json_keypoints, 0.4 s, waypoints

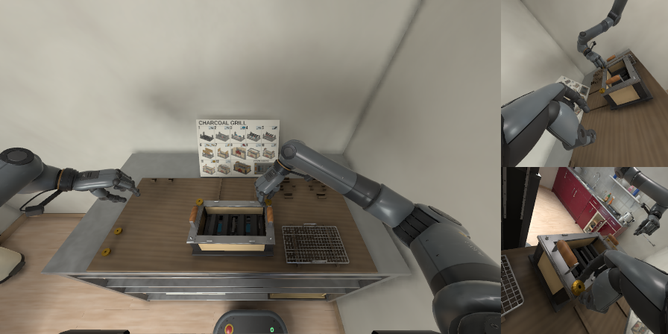R 496 -59 148, 0 1 -100, -45 89 1, 3, tips 11 33 122, 25 61 124, 6 44 67, -13 41 58. L 459 406 231, 13 -28 -95, -40 86 -31, 20, tips 17 -21 123, 26 -71 125, 6 -44 75, -13 -41 67. Base. Head 0 45. Camera 133 2 693, 70 0 -71, 0 -100 0
{"right": {"points": [496.1, -60.1, 268.3, 501.2, -69.7, 148.2, 490.7, -49.0, 148.4], "thumb": [10.8, 32.8, 121.8], "index": [24.8, 60.8, 123.8], "middle": [5.6, 44.1, 66.6], "ring": [-13.4, 41.3, 58.2]}, "left": {"points": [442.9, 440.2, 344.6, 450.9, 423.7, 224.3, 466.7, 389.1, 236.8], "thumb": [17.3, -20.9, 123.2], "index": [25.7, -71.4, 125.3], "middle": [5.6, -43.7, 74.5], "ring": [-13.1, -40.7, 66.7]}, "base": [0.0, 0.0, 0.000], "head": [0.001, 0.787]}

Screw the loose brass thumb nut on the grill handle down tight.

{"right": {"points": [495.7, -62.8, 269.2, 497.7, -71.8, 149.2, 493.5, -52.2, 149.3], "thumb": [23.8, 61.8, 108.8], "index": [21.9, 30.6, 107.3], "middle": [5.6, 44.1, 63.6], "ring": [-13.4, 42.3, 56.2]}, "left": {"points": [441.3, 438.9, 345.9, 449.4, 422.6, 225.5, 465.3, 387.8, 238.1], "thumb": [17.4, -20.8, 123.2], "index": [25.8, -71.4, 125.4], "middle": [5.6, -43.7, 74.6], "ring": [-13.3, -40.6, 66.8]}, "base": [-0.1, 0.0, 0.000], "head": [0.002, 0.789]}
